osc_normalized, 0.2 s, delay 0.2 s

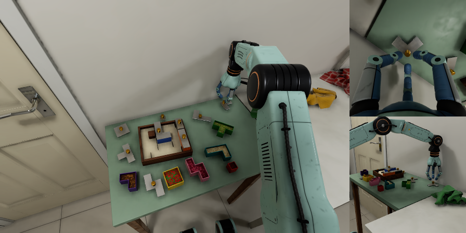R 607 -204 53, 0 0 -100, -33 94 0, 27, tips 0 -21 146, 19 11 147, -19 11 146. Base. Camera 52 193 638, 63 -15 -76, -22 -97 0

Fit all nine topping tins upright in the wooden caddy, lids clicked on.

[0.001, 0.000, -0.051, 0.000, 0.000, 0.000, 0.61, 0.000, 0.000, 0.000, 0.000, 0.000, 0.000, 0.000, 0.000, 0.000, 0.000, 0.000, 0.000]
